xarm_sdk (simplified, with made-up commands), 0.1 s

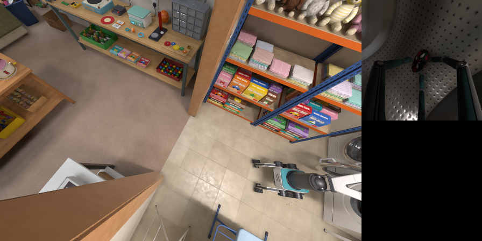R 926 -201 243, 44 -11 -89, -87 21 -45, 61, tips 0 -37 200, 32 18 199, -32 18 199. Base. Camera -1359 -66 1848, -1 37 -93, 99 14 5
arm.set_servo_cartesian([926.4, -201.0, 243.1, -153.1, 0.0, -103.6])
arm.set_gripper_position(296)
arm.move_thumb(0.0, -37.3, 200.0)
arm.move_index(31.6, 18.4, 199.3)
arm.move_middle(-32.0, 18.1, 199.0)
base.move(0.0, 0.0, 0.0)

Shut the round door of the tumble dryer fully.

arm.set_servo_cartesian([922.7, -200.0, 271.4, -147.7, -0.1, -103.7])
arm.set_gripper_position(302)
arm.move_thumb(0.0, -37.5, 200.2)
arm.move_index(32.2, 19.0, 199.3)
arm.move_middle(-32.8, 18.6, 199.0)
base.move(0.1, 0.0, 0.0)
